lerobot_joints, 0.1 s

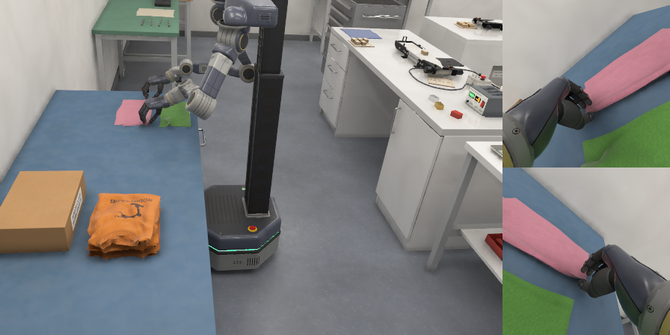R joints 26 -24 -25 111 -6 -32 -5, 431 -159 823, 35 0 -94, 94 0 35, 15, tips 15 32 124, 21 61 125, 4 62 125, -12 61 122, -28 63 109. L joints 51 46 -130 107 -24 -74 97, 429 89 822, 34 0 -94, -94 0 -34, 13, tips 15 -33 124, 21 -61 126, 4 -61 125, -12 -61 122, -28 -61 109. Torso joints 611. Base. Camera 296 1975 1727, -16 -84 -52, -99 14 7
{"right_j1.pos": 25.6, "right_j2.pos": -23.9, "right_j3.pos": -24.9, "right_j4.pos": 110.8, "right_j5.pos": -5.6, "right_j6.pos": -31.8, "right_j7.pos": -5.1, "right_grip.pos": 15, "right_thumb_x.pos": 14.7, "right_thumb_y.pos": 32.0, "right_thumb_z.pos": 124.1, "right_index_x.pos": 20.8, "right_index_y.pos": 61.3, "right_index_z.pos": 125.0, "right_middle_x.pos": 4.1, "right_middle_y.pos": 62.0, "right_middle_z.pos": 124.9, "right_ring_x.pos": -12.4, "right_ring_y.pos": 61.3, "right_ring_z.pos": 121.7, "right_little_x.pos": -28.0, "right_little_y.pos": 63.2, "right_little_z.pos": 109.3, "left_j1.pos": 51.4, "left_j2.pos": 46.5, "left_j3.pos": -129.9, "left_j4.pos": 107.4, "left_j5.pos": -24.1, "left_j6.pos": -73.9, "left_j7.pos": 96.5, "left_grip.pos": 14, "left_thumb_x.pos": 14.8, "left_thumb_y.pos": -32.9, "left_thumb_z.pos": 124.2, "left_index_x.pos": 21.1, "left_index_y.pos": -60.8, "left_index_z.pos": 125.5, "left_middle_x.pos": 3.7, "left_middle_y.pos": -61.2, "left_middle_z.pos": 125.2, "left_ring_x.pos": -12.5, "left_ring_y.pos": -60.9, "left_ring_z.pos": 121.6, "left_little_x.pos": -27.7, "left_little_y.pos": -60.8, "left_little_z.pos": 109.2, "t1.pos": 611.0, "forward.pos": 0.0, "left.pos": 0.0, "turn_left.pos": 0.0}

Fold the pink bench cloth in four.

{"right_j1.pos": 25.3, "right_j2.pos": -24.3, "right_j3.pos": -24.4, "right_j4.pos": 111.2, "right_j5.pos": -5.3, "right_j6.pos": -31.7, "right_j7.pos": -5.5, "right_grip.pos": 22, "right_thumb_x.pos": 14.7, "right_thumb_y.pos": 29.0, "right_thumb_z.pos": 124.1, "right_index_x.pos": 20.9, "right_index_y.pos": 64.9, "right_index_z.pos": 125.8, "right_middle_x.pos": 3.9, "right_middle_y.pos": 64.8, "right_middle_z.pos": 125.6, "right_ring_x.pos": -12.4, "right_ring_y.pos": 65.1, "right_ring_z.pos": 121.8, "right_little_x.pos": -28.0, "right_little_y.pos": 67.6, "right_little_z.pos": 109.3, "left_j1.pos": 51.4, "left_j2.pos": 46.3, "left_j3.pos": -130.3, "left_j4.pos": 107.5, "left_j5.pos": -24.8, "left_j6.pos": -74.5, "left_j7.pos": 96.6, "left_grip.pos": 22, "left_thumb_x.pos": 14.8, "left_thumb_y.pos": -28.3, "left_thumb_z.pos": 124.7, "left_index_x.pos": 20.9, "left_index_y.pos": -64.5, "left_index_z.pos": 125.6, "left_middle_x.pos": 3.8, "left_middle_y.pos": -64.6, "left_middle_z.pos": 125.3, "left_ring_x.pos": -12.5, "left_ring_y.pos": -65.6, "left_ring_z.pos": 121.7, "left_little_x.pos": -27.7, "left_little_y.pos": -67.8, "left_little_z.pos": 109.2, "t1.pos": 611.0, "forward.pos": 0.0, "left.pos": 0.0, "turn_left.pos": 0.0}
